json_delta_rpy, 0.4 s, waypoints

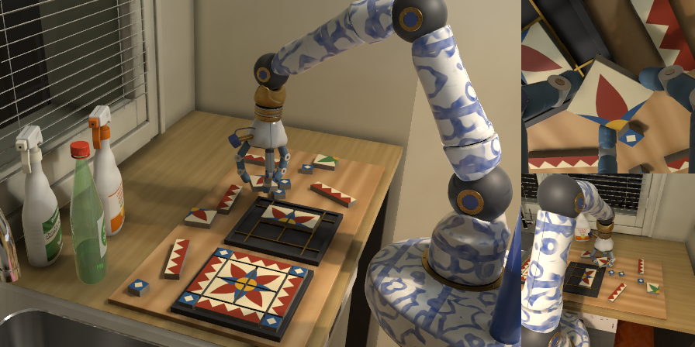R 514 30 75, 1 4 -100, 70 -71 -2, 58, tips 0 -33 146, 33 19 147, -34 19 146. Base. Camera -154 1077 725, 48 -75 -45, -83 -56 4

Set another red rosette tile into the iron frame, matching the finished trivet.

{"arm": {"position": {"x": -62.8, "y": 79.0, "z": -8.2}, "rotation": {"roll": 2.5, "pitch": 0.4, "yaw": -24.1}, "grip": 0.30, "thumb": {"thumb_x": 0.0, "thumb_y": 3.8, "thumb_z": -1.3}, "index": {"index_x": -10.4, "index_y": -4.0, "index_z": -2.2}, "middle": {"middle_x": 9.9, "middle_y": -3.5, "middle_z": -2.1}}, "base": {"forward": -0.1, "left": 0.1, "turn_left": 0.0}}
